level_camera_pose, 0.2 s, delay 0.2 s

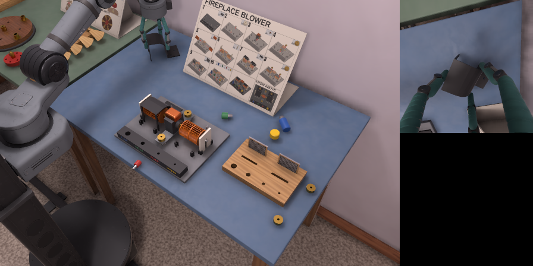R -204 880 1250, -1 100 0, 13 0 99, 89. Base. Camera 940, -3 76 65, 100 3 0
R449720563499600500513500599089 B500500500

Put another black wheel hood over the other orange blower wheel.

R446708559499600500513500599077
